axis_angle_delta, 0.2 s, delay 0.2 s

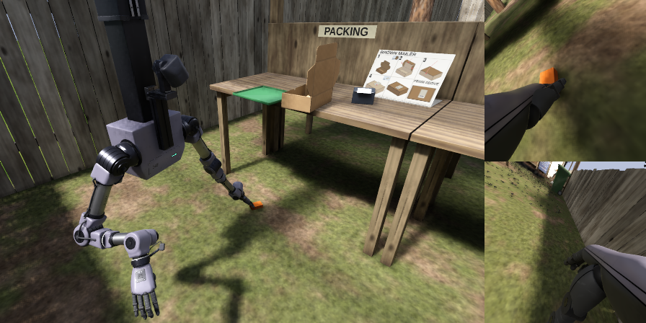R 360 -409 429, 7 0 -100, 74 -68 5, 96, tips 15 -12 123, 26 105 124, 5 106 125, -16 106 122, -40 102 103. L 148 583 49, -9 -31 -95, -27 -91 32, 29, tips 55 -104 75, 30 -140 101, 5 -155 100, -20 -144 98, -44 -123 85. Base. Camera 976 -760 1332, -46 75 -48, 86 51 -3

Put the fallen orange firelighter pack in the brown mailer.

right position: 0.0 -0.1 0.0; thumb: 0.0 0.0 0.0
left position: -0.2 -0.9 -0.2; rotation: -0.99 0.13 -0.04 0.9; gripper: 2.7; thumb: 0.0 0.0 0.0; index: 0.0 -0.3 -0.4; middle: 0.0 0.5 0.6; ring: 0.0 0.0 0.0; little: 0.0 -0.1 -0.1
base: 0.0 0.0 0.0
